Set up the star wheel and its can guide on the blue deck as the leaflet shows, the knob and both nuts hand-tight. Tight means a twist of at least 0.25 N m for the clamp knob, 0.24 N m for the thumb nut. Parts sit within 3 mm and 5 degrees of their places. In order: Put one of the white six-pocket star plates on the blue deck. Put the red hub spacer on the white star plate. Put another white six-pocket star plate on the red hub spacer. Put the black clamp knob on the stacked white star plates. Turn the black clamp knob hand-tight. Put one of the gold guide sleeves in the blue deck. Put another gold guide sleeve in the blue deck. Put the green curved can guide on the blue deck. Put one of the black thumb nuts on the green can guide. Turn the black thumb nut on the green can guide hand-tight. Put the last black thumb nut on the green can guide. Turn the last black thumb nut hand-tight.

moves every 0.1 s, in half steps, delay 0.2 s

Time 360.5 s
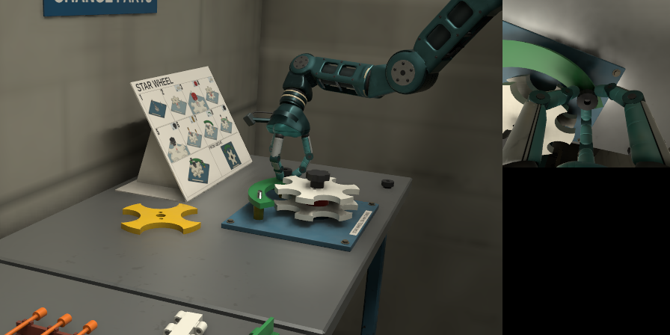C515 R525601622499600500551501586030t500478652i521512652m479512652e586536597

Ri505503500m492504500
Ri501501500m497502500
R497498505m500500501
R483490534
R468484556501500498500
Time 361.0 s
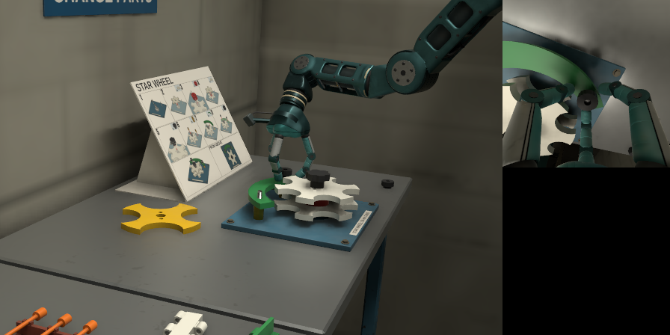C515 R525601622499600500552501586045t500470652i527515652m472516652e586536597

R473486519i500500501
R488494461
R504500429
R511498428m504498499
R523500463m508495498
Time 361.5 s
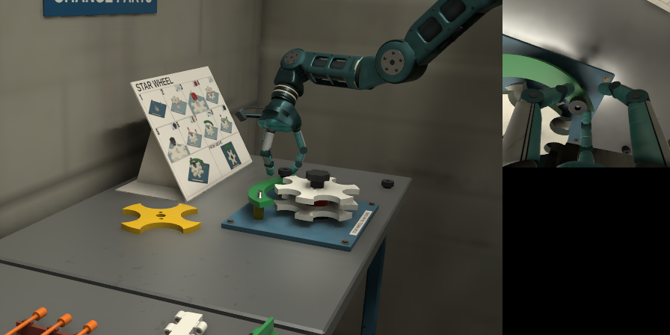C515 R520599624500600500552499586049t500470652i526515653m467519654e581531601

R542502503m504498499
R552504530
R554504538i497498499m499500500
R524502539i494497498
R480498539
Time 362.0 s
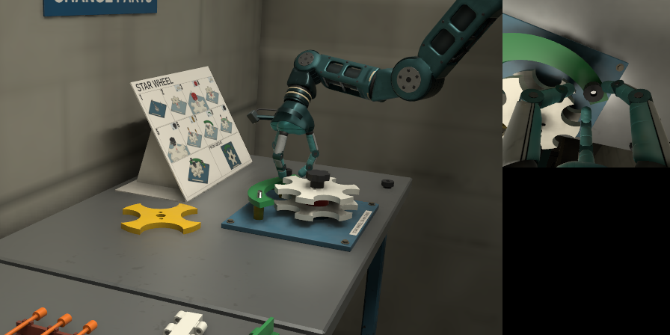C515 R528599620500600501551500586047t500470652i530518654m474515652e590539595

R446498538i499500500
R429498540
R449502505t500509499
R481502457t500504500
R505500430t500501500
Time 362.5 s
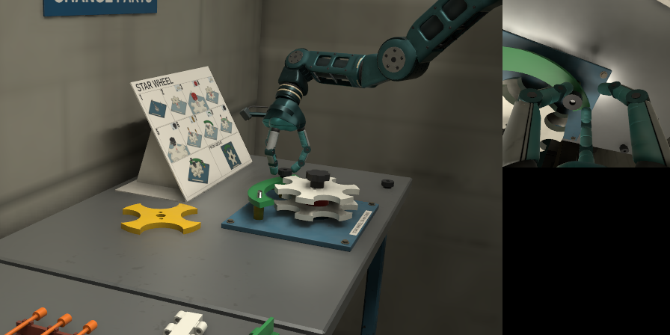C515 R521599629500600500552500586045t500469652i526515653m474515653e582530603

R515496426t500499500
R525498456m507496499
R538502498500500500500m504498499
R549504530m501499500
R557506541
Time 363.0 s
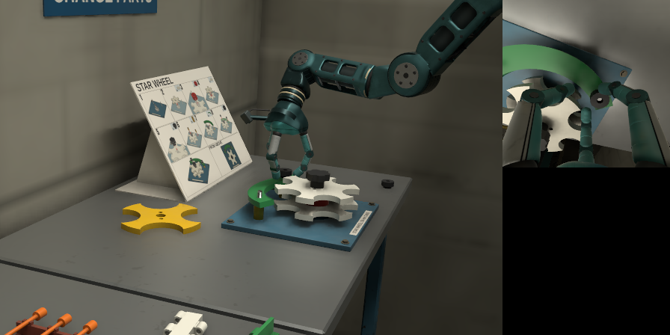C515 R524599617499600501551500586046t500470652i528516653m473515653e586537594

R527504541i493496498
R480498539i496498499
R444496537i499500500
R427498539
R449500505t500509498
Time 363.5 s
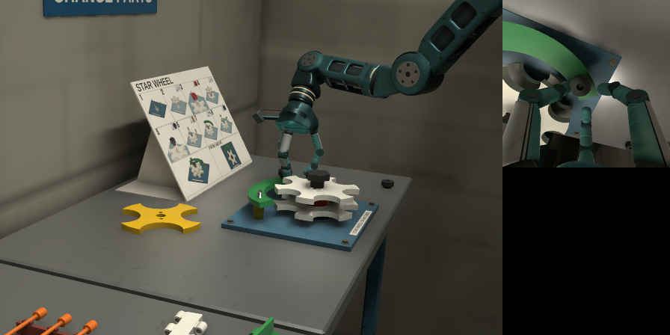C515 R529599625500600499551501586048t500463654i525515652m474515653e589537598

R480502459t500504499
R506500432t500501500
R515498426t500499500
R524498454m507496498
R538502498
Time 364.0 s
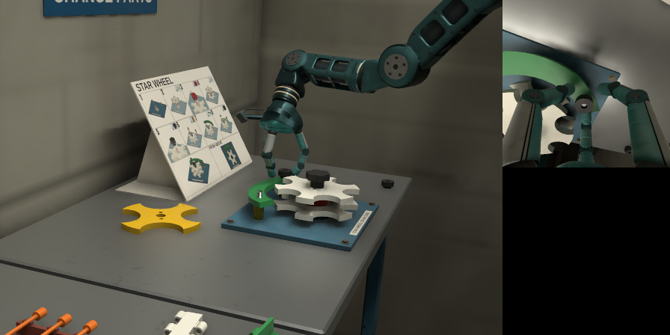C515 R521599621500600500551500586047t500471652i526515653m469518654e583533598

R550504529
R557506541m500500501
R527502541i493496498m499500500
R482498540
R444498537i499500500
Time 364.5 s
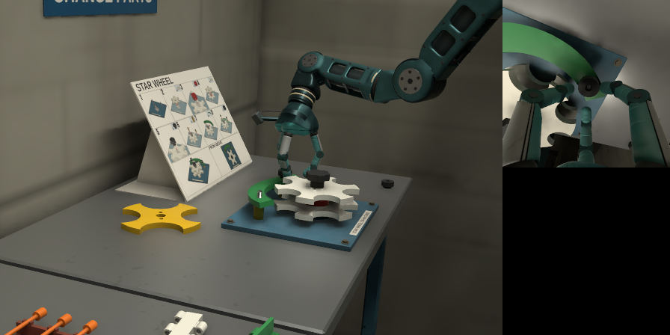C515 R531600623500600500551500586045t500470652i528516653m474515653e591540595

R427498539t500505499
R447500504t500509498
R480502459
R506500432t500501500
R512498422t500499501m504498500
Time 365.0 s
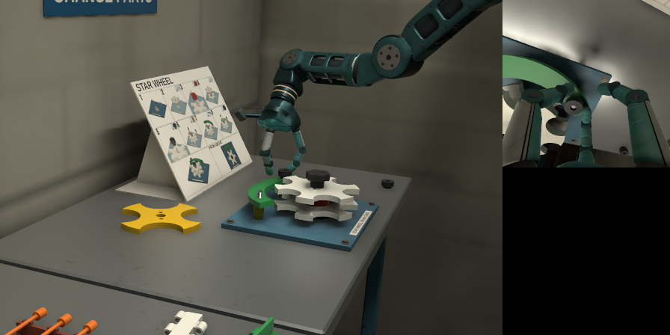C515 R520600627501600500551499586044t500470652i526515653m473516652e580529603

R502498444m508496499
R495502476t500499500
Rm501499500
R502504508
R509500508
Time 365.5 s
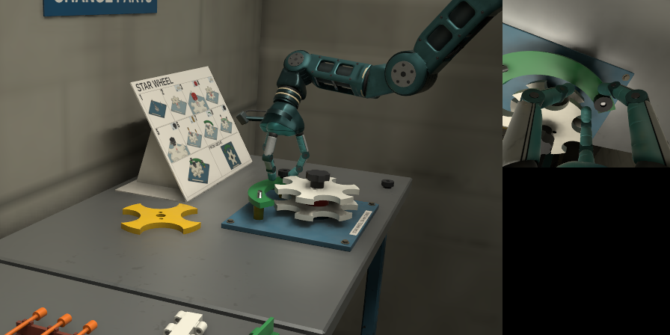C515 R521599615500600501551499586043t500470653i526515653m475514652e585536594

R526498510
R543498517
R551500527
R553502532i496498498
R520502537i494496498
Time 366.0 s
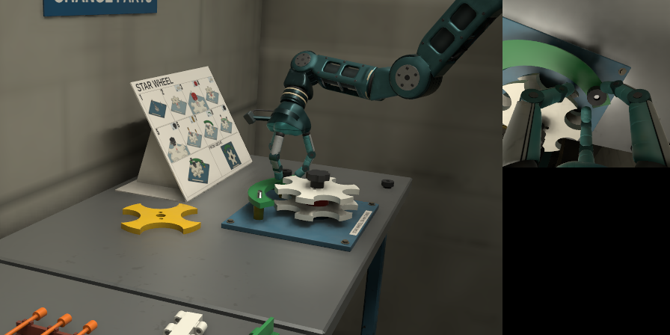C515 R526599619499600501551500586047t500470652i531518654m475515653e588538594

R479500541
R446498543i499500500
R430498539t500504499
R450500504t500510498
R479502456t500505499
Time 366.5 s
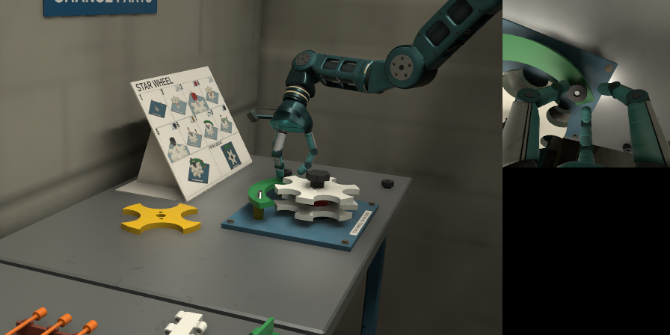C515 R525599627500600500551500586047t500463654i526515652m475515653e585534600

R504500431t500501500
R513498425t500499500
R525500456m507496498
R539502499
R550504529
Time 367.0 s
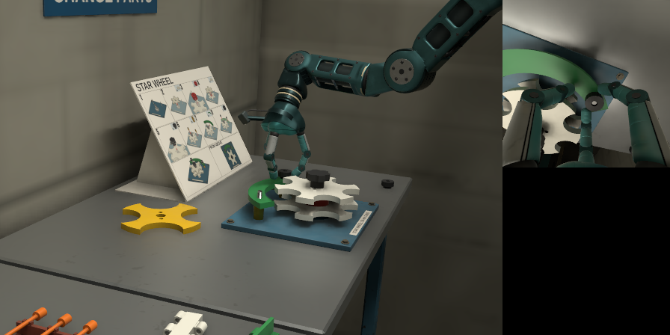C515 R522599617500600500551500586044t500470652i526515652m472516653e584535596

R555506540m499500500
R527502541i493496498
R482496540i496498499
R444498537i499500500
R427498539
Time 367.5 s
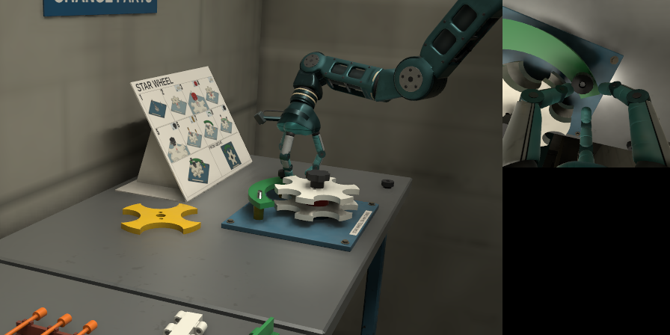C515 R531600624500600499551501586045t500468653i526515652m474515652e591539596

R447500504t500509498
R480502459
R506500432t500501500
R515498426
R524498454t500499501m508496499
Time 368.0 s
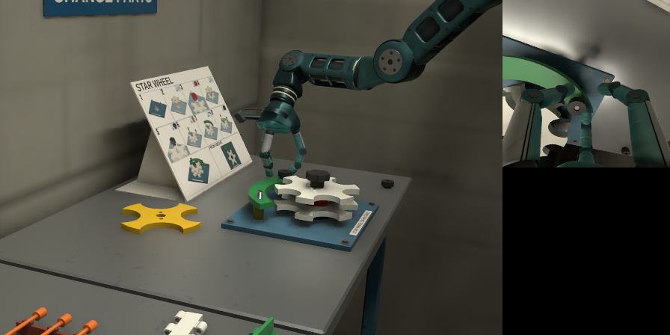C515 R520600625501600500551499586048t500471652i526515652m468519653e581531601

R538502498m504498499
R550504529m501499500
R559506542
R533502544i493496498
R485496542
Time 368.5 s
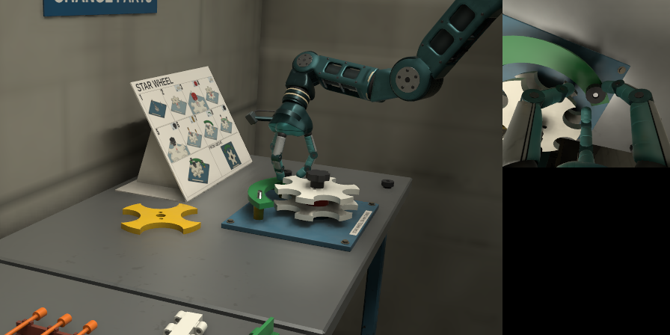C515 R528600620499600501551500586048t500470653i531518654m474515652e589539594

R446498538i499499500
R425498540t500504499
R433498513t500507498
R473504462t500506498i501500500
R503502433t500501499
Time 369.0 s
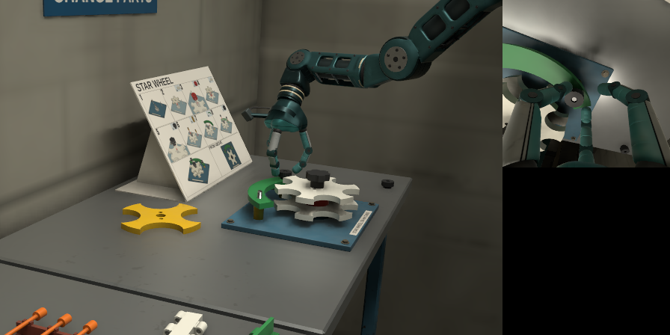C515 R522599628500600500551500586045t500468653i526515652m474515652e582530603

R517498422t500499500
R528498447m507496498
R535500490
R527504513m501499500
R521506519i495497499
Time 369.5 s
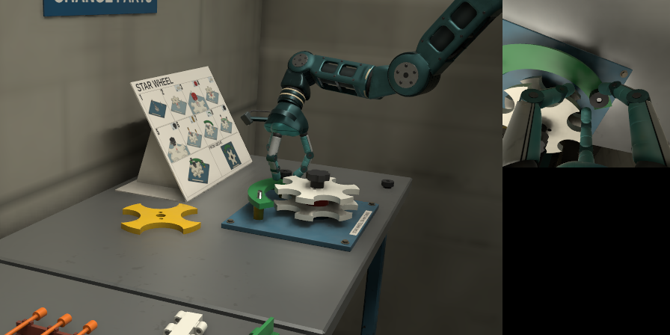C515 R524599617499600501551500586046t500470652i529517653m473515652e586537595

Ri494497498
Ri493496499
R511498497
R522500506i492495498
R536502522i490494497
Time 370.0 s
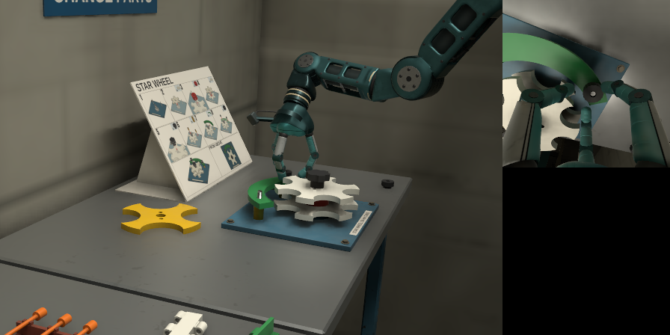C515 R527600620499600500551500586047t500470652i530518653m474515653e589539595

R517502535i489494497
R481500542
R448498544i502501500
R433498540t500501500i502501501m502499500
R462498506t500510497i496497499m507496498
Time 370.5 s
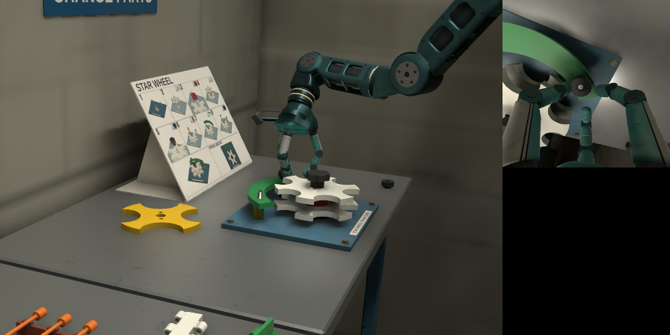C515 R529600625501600498551501586044t500464653i521512651m474515653e589537598

R508504461500496500500t500515495i485491494m516491493
R527502456500470500500t500520492i477487487m524486487
R517494473499442502500t500517493i480489488m522488488
R511496481498424499500t500499502i515508506m494503502
R511498481498424496500i519511508m493504503
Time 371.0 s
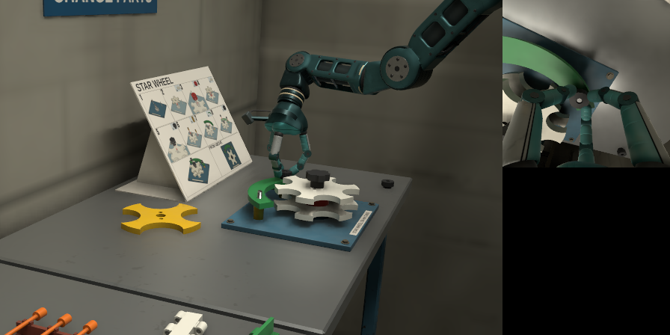C515 R524600625499600501539499592022t500473651i509505646m482511650e584534599

R512498484498450496500t500499502i520512508m493504502
R505496496i510506504
Ri499500500m499500500
Rt500500499m502499500
Ri496497498
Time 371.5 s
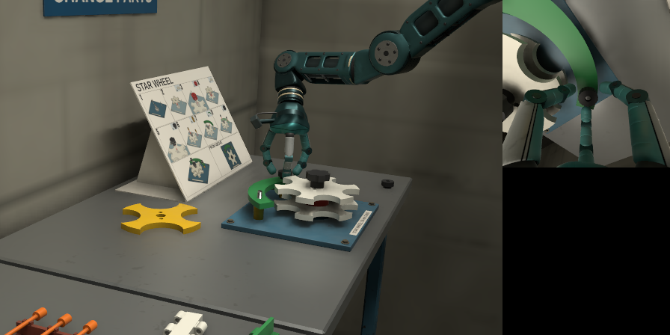C515 R525600622499600500498500600044t500472653i529517654m474515653e577527602

hold
Rt500505500i495497500m505497500
Rt500504500
Rt500505500i496498500m505497499
Rt500505500i495497499m505497499
